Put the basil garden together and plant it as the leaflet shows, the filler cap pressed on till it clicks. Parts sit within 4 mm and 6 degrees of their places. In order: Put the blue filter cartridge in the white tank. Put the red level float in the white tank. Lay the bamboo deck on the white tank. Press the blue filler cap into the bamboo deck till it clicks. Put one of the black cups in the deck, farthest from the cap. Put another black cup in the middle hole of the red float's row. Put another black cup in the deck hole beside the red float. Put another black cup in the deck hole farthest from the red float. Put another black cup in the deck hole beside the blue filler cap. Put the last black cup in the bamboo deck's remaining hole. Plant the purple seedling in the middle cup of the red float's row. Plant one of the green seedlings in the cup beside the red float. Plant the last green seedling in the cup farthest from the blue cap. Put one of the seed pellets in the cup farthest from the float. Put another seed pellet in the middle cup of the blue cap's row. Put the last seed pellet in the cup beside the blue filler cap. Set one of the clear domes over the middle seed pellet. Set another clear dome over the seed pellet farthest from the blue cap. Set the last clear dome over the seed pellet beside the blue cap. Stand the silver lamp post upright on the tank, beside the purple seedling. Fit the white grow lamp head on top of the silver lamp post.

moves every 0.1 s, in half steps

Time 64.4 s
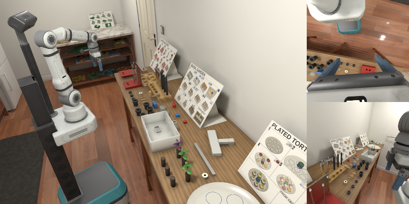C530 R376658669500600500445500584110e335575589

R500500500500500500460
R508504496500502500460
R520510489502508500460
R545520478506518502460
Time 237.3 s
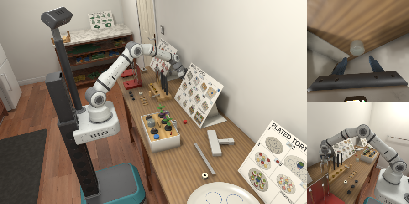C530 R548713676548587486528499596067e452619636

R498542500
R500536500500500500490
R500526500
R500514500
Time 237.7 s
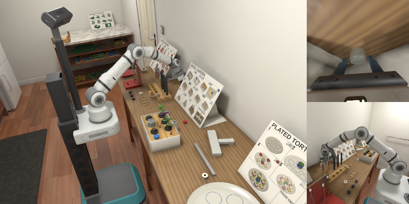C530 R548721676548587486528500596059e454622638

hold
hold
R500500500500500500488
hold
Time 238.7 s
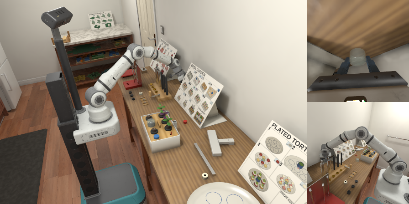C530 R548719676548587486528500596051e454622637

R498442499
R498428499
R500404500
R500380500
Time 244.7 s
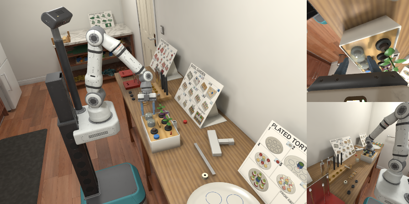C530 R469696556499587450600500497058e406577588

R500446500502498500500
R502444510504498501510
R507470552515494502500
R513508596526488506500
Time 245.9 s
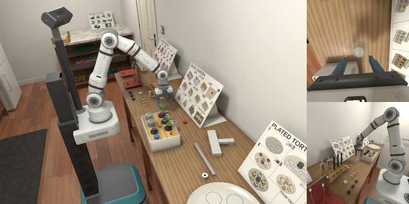C530 R497706591500600498597501523068e427585590

R508522500
R502508500
hold
hold
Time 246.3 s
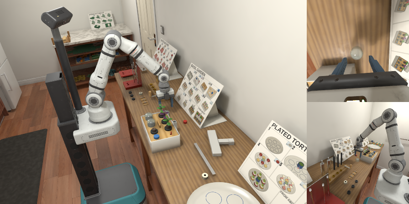C530 R498709591500600500597500523068e430586590

hold
R498512499
R496528499
R496540499
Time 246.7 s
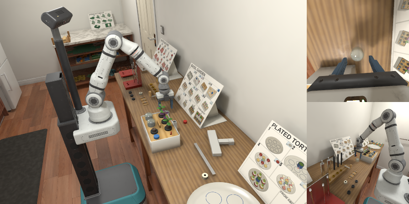C530 R497713591500600500597500523068e431587589

R496544501
R498542500
R500538500500500500490
R500528500
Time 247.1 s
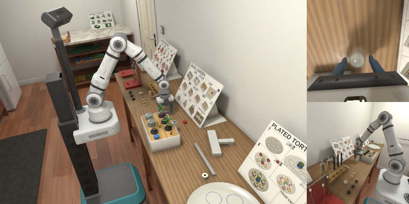C530 R497722591500600500597500523068e437590590

R500516500
R500506500
hold
hold
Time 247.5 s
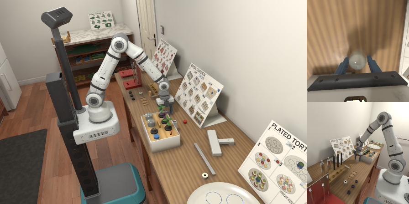C530 R497723591500600500597500523058e439591590

R500498500500500500488
hold
hold
hold
R500500500500500500495
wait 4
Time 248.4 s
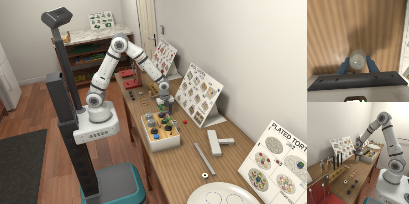C530 R497723591500600500597500523051e439591590

R500480498
R500460498
R498444500
R498434500
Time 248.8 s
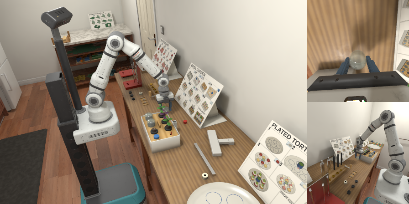C530 R497714591500600500597500523051e433588589

R500410500
R500390500
R498380499
R496380493
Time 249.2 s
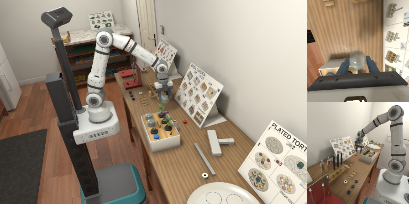C530 R497690590501600500597499523051e419582589

R490392467
R480410437
R473444410
R469478392
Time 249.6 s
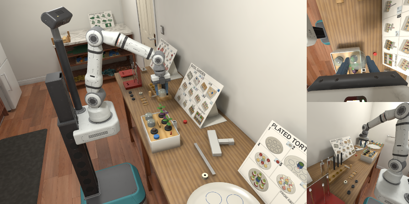C530 R492674575501600501597499523051e408578587

R467500384
R464510381
R462514382
R465518383
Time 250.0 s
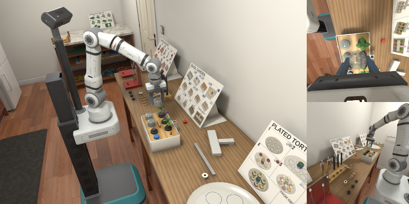C530 R485675550501600501597499523051e405578581

R465522385
R466532387
R472552402
R478568421
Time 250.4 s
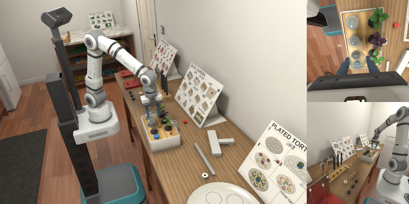C530 R478684527501600501597499523051e409579573

R487564454
R493548481
R499526496
hold
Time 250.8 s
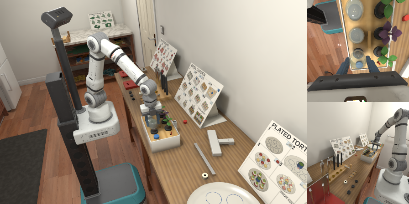C530 R477692523501600500597499523051e413582568

R500502500
hold
hold
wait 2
R502514500
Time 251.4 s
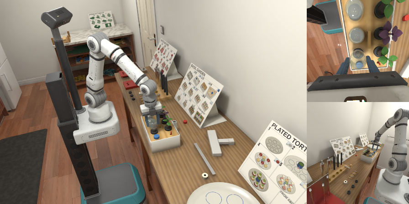C530 R477693523501600500597499523051e413582568

R502528500
R502534500
R502532500
R500524500
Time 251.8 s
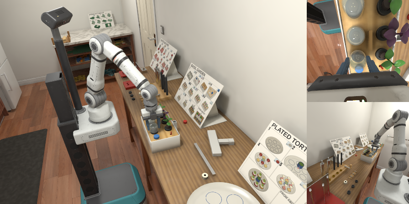C530 R477700523500600500597500523051e417583566

R500514500
R500506500
hold
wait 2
R500502500
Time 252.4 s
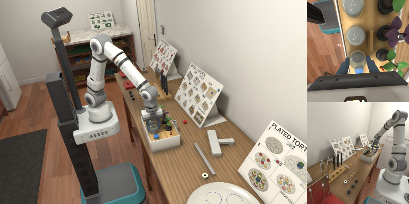C530 R478701523501600500597499523051e417584565

R500506500
R500508500
R500506500500500500510
R500502500500500500507
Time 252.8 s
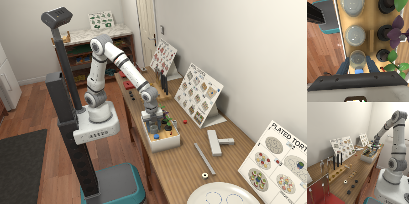C530 R478702523500600500597500523053e418584565

hold
hold
hold
hold
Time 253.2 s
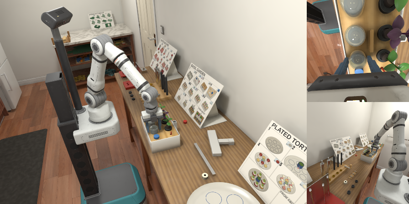C530 R478703523500600500597500523058e418584565

R500490500
R498476500
R498464500
R501458498498498500500
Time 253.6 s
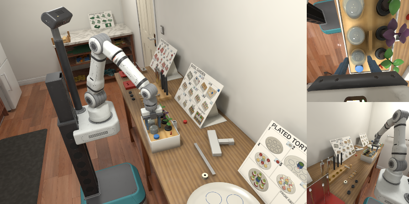C530 R477697523500600500597500523058e416583566

R513464485496488501500
R524476471494474500478
R535490456490454500500
R541496449484440502500
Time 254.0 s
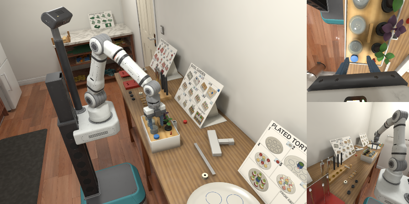C530 R483692516501600494588502547049e417584565

R543500448482434502500
R540504453482434502500
R536504456481434505500
R537504458479434507500
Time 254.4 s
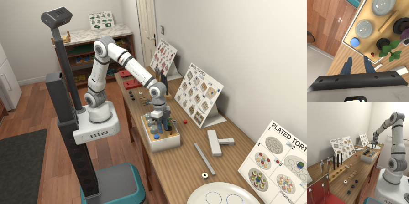C530 R492693506505598481554513583036e422587562

R536504462480434511500
R536504464481436513500
R539502468479436514500
R540502471479436515500
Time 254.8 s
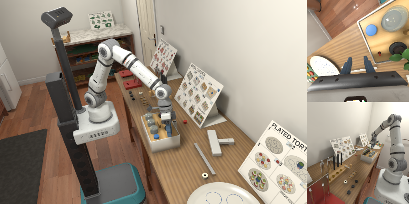C530 R500694498507595469507530595036e428590560

R541502475478438518500
R542504477478438520500
R542504479477440522500
R545502481477440524500
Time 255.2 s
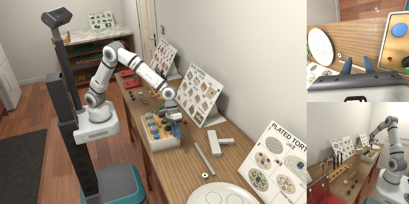C530 R510695493509590458459542581036e434594559

R546502487478440526500
R547502488476442527500
R547502490476444529500
R549502492477444531500
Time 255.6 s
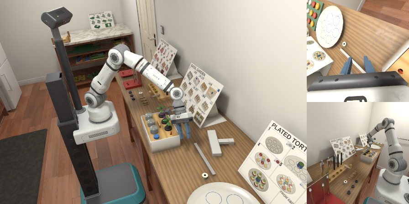C530 R520695491512584447421540546036e440598559

R552504493475444533500
R552508495473446533500
R555514497474448535500
R555524497474450537500
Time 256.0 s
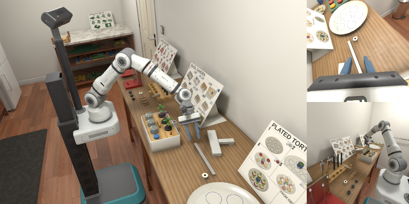C530 R532698490514576437402520503036e448605559

R550538496476454537500
R542550496479460532500
R526550498486476520500
R512542499
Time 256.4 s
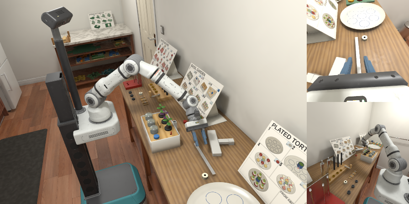C530 R539708489515571431402499478036e457614559

R504522501
hold
hold
hold
R500500498500498500500
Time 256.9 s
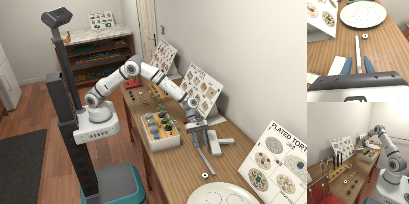C530 R540710490515571431402500478036e459616558

hold
hold
hold
R499512502
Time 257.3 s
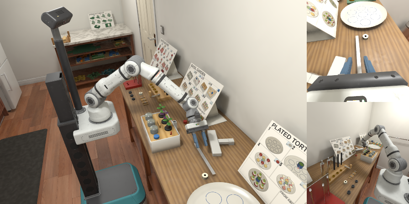C530 R540710489516571431403500477036e459616558

R499526502
R499538502500498500500
R500544500
R498544500
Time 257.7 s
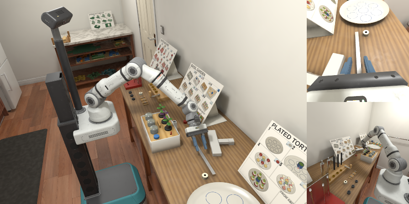C530 R539718490517571431403500476036e461619557

R500538500500500500486
R500526500
R500514500
hold
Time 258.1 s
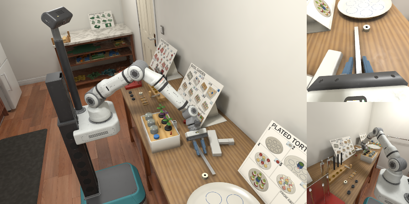C530 R540724490516571431403500476024e463623557

hold
R500500500500500500478
hold
hold
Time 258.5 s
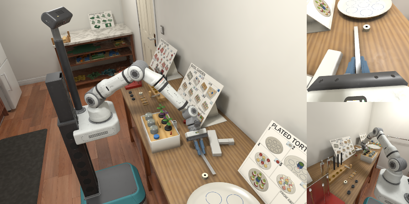C530 R539724490517571431403500476015e463623557

hold
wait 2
R500482500
R500462500
R498442500
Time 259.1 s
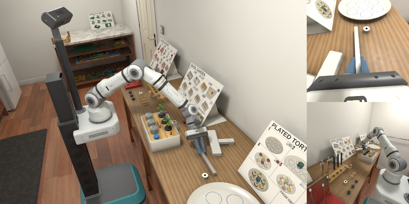C530 R540720490516571431403500476015e462621557

R498432500502500500500
R499420502509500502500
R496414507517500504500
R486420520531500507500
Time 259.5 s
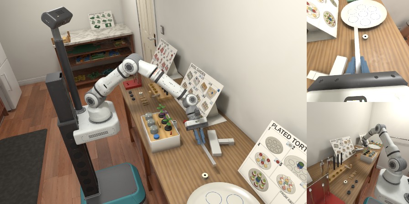C530 R539704491516575436403500476015e455612559

R478434534540500511500
R471444548550500512500
R464448563557502513500
R459452574564500515500
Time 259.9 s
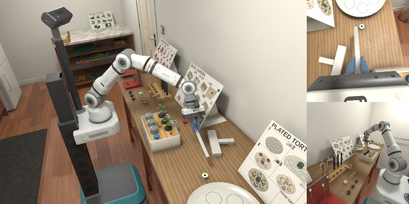C530 R533690501508594466403500477015e448605558

R454456579568500516500
R454456581570500516500
R452456582570500518500
R451454584568500518500
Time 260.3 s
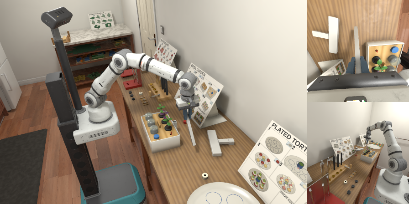C530 R523680518497599516403501476015e445604554

R449450587568500518500
R446444588566500517500
R445444586560502516500
R457456566545502514500
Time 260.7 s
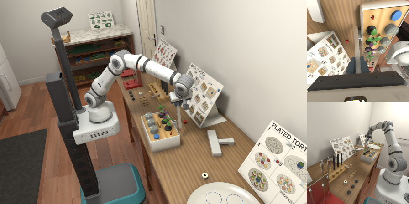C530 R512669537487580559403501477015e442603551

R471472542527500510500
R486488520514500505500
hold
hold
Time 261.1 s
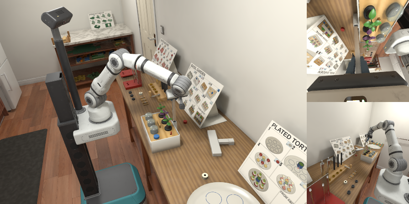C530 R508665543484571569403500477015e441602551

hold
hold
R498500500
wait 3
R499508502
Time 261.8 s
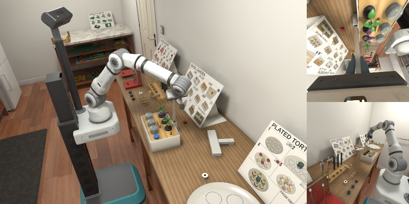C530 R508665543484571569403500477015e441602551

R500516506
R499518504
R500516502
R500512500
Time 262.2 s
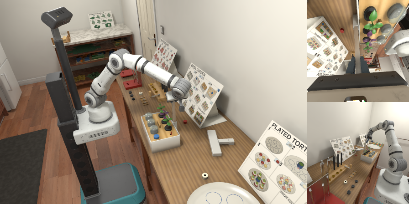C530 R508669544484571569403500477015e442602552

R500508500
hold
hold
hold
R500514500
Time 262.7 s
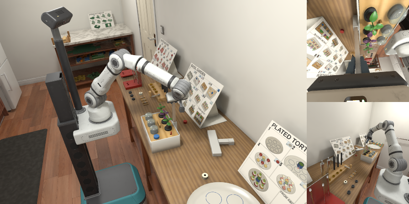C530 R508670544484571569403500477015e442603551

R500528500
R500540500
R500546500
R500548500
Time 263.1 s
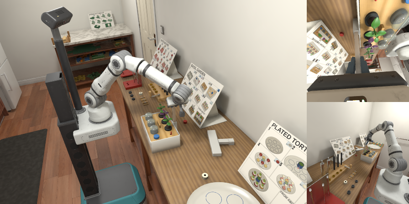C530 R508678544484571569403500477015e443605550

R500542500
R500530500
R500514500
R500504500
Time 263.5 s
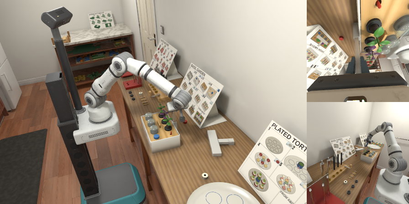C530 R508684544484571569403500477015e445606549

hold
hold
R500500500
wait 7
R500500500500500500513
hold
hold
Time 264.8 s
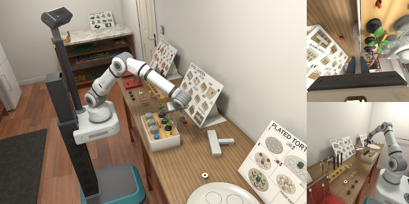C530 R508684544484571569403500477019e445607549

hold
hold
hold
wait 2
R500492494
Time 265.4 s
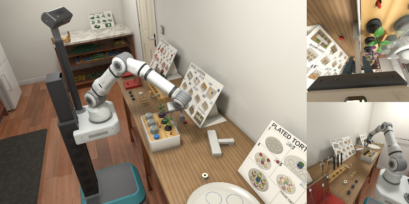C530 R508684544484571569403500477028e445607549

R502486485
R504478476
R509474471
R527484467493508504500
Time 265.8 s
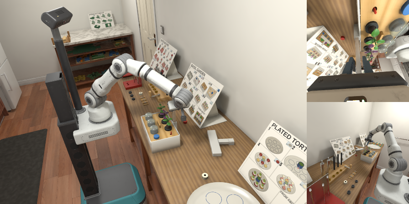C530 R510679538484571568403499478028e445608547

R547502464485520508519
R565520463478538512500
R576534465471550515500
R576538467470558514500
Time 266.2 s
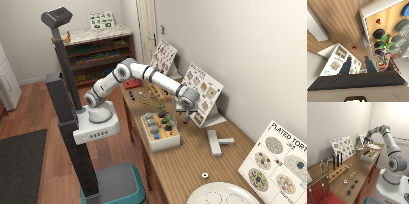C530 R525684530495582557401488508046e450614545

R573538472472562511500
R567536473473564509500
R567534471477564506500
R567532471480564501500
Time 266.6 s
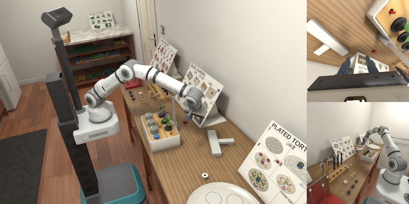C530 R540692524513591540417488555047e453617546

R565530472483566498500
R566530473486568495500
R567532473488568493500
R569532471491566490500
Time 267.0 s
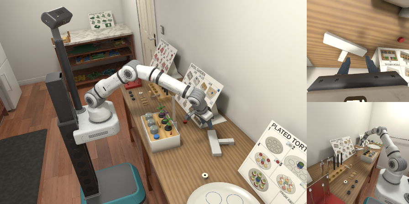C530 R554699518531593520454496589047e456619549

R571532470494566485500
R574532467498564482500
R575534469500558482500
R562528476500544484500
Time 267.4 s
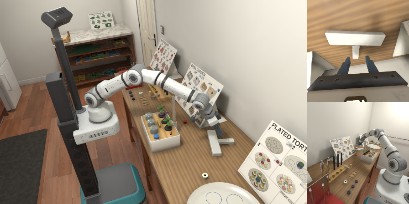C530 R570706512546589502496500600047e461625550

R541518484501528487500
R520508491500514492500
hold
hold
